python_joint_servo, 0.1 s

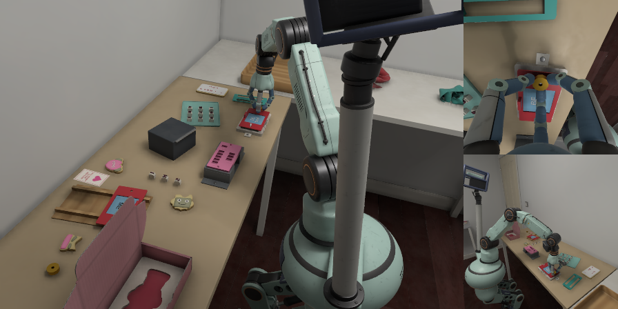R joints 62 36 78 11 61 136, 263 -513 892, 0 0 -100, -92 39 0, 21, tips 0 -20 146, 17 10 146, -14 9 146. Torso joints 178. Base. Camera 16 793 1595, 21 -79 -58, -95 -30 7
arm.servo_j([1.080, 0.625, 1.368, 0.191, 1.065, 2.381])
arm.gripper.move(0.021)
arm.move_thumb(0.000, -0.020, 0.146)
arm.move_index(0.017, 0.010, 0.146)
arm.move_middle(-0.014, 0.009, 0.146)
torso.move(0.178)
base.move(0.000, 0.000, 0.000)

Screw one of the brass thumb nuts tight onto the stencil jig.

arm.servo_j([1.079, 0.627, 1.364, 0.189, 1.067, 2.852])
arm.gripper.move(0.020)
arm.move_index(0.018, 0.010, 0.146)
arm.move_middle(-0.015, 0.010, 0.146)
